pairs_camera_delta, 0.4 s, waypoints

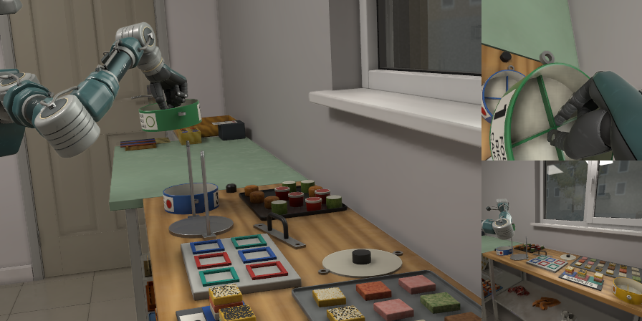R -175 -111 1555, 22 97 13, 36 -21 91, 1, tips 16 34 125, 16 54 125, 6 45 63, -10 43 56, -22 42 51. Base. Camera 1272, -7 -98 -18

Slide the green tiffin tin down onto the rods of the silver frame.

position x=+46 y=+9 z=-81 rotation rx=+2.2 ry=+9.2 rz=+2.2 grip=-1 thumb thumb_x=+1 thumb_y=+9 thumb_z=-2 index index_x=+2 index_y=-8 index_z=-3 middle middle_x=+0 middle_y=-1 middle_z=+1 ring ring_x=+0 ring_y=-1 ring_z=+0 little little_x=+1 little_y=+0 little_z=+0 | base forward=+0 left=+0 turn_left=+0.0
